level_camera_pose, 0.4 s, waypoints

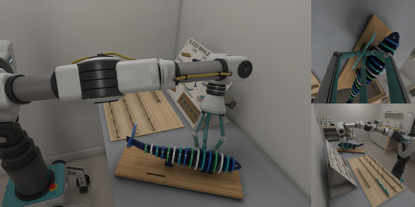R 193 515 438, -6 92 -39, -16 -40 -91, 1, tips 0 -8 199, 5 5 197, -5 5 198. Base. Camera 1429, 3 59 81, 100 -5 0
R548629360494592461484460409001t500500500i500500500m500500500 B500500500

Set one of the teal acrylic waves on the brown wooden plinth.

R548630360494596472485472405001t500513495i490491496m510490495
